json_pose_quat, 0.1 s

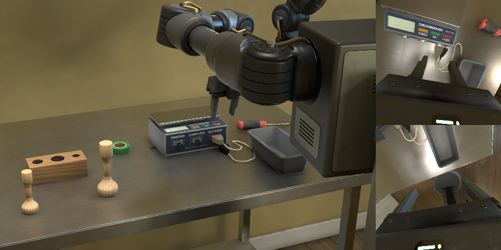R 454 54 259, 0 0 -100, 0 -100 0, 110. L 638 168 144, 27 4 -96, 16 -99 0, 52. Camera -1017 694 821, 90 -23 -38, -24 -97 1
{"right": {"position": [0.454, 0.054, 0.259], "rotation": [0.000, 1.000, 0.000, 0.000], "gripper": 0.110}, "left": {"position": [0.638, 0.168, 0.144], "rotation": [0.010, -0.988, -0.078, -0.135], "gripper": 0.052}}

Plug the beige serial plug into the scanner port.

{"done": true}
